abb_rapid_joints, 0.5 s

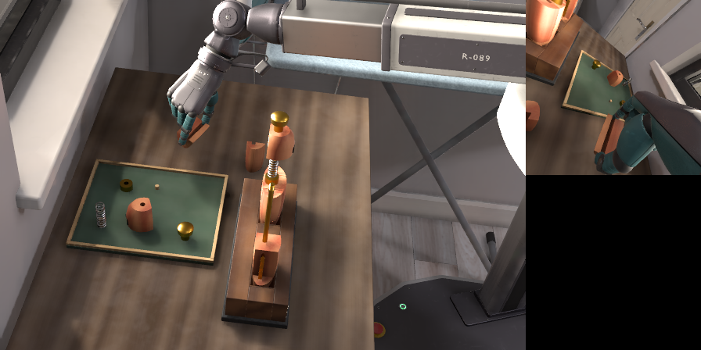R joints 35 80 163 36 -67 -88, 658 -298 73, 7 -10 -99, 76 65 -1, 34, tips 15 7 123, 16 81 123, 7 33 70, -8 29 64, -17 31 57. Torso joints 710. Base. Camera 930 810 1053, -26 -68 -69, -96 28 9
MoveAbsJ [34.7,79.7,162.8,36.2,-67.3,-88.0], vmax, fine, tool0;
g_MoveTo 34.3;
Set_thumb [15.0,7.4,122.6];
Set_index [15.6,80.8,123.0];
Set_middle [6.8,32.6,69.7];
Set_ring [-7.6,29.0,63.9];
Set_little [-16.9,31.1,56.6];
Set_torso [709.5];
Set_base [0.0,0.0,0.0];

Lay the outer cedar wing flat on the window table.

MoveAbsJ [40.5,72.8,93.1,54.8,-47.3,-133.4], vmax, fine, tool0;
g_MoveTo 18.9;
Set_thumb [15.8,27.5,120.1];
Set_index [17.2,59.6,120.9];
Set_middle [6.8,32.7,69.7];
Set_ring [-7.8,29.3,62.3];
Set_little [-16.3,31.1,57.5];
Set_base [0.1,-0.1,0.0];
